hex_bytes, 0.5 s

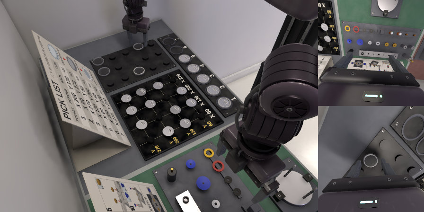R -110 698 925, 0 100 1, 96 0 -30, 60. L 161 506 212, 0 100 0, 47 0 -88, 110. Base. Camera 742, -2 79 62, 100 2 0

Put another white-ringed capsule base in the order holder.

8037FB88D8007F080073E7FF7FF800800800800000800800800
